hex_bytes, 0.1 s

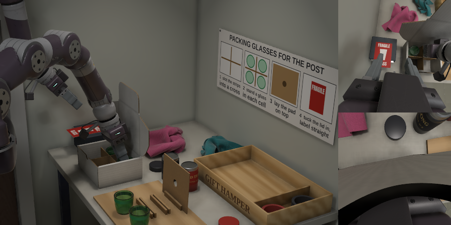R -145 783 1613, 29 95 6, 48 -9 -87, 15. L -311 632 1733, 60 75 26, 41 -1 -91, 57. Base. Camera 838, 0 36 93, 100 -1 0

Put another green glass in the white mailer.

8188057BE800800800D7680080080080080080064C800800800
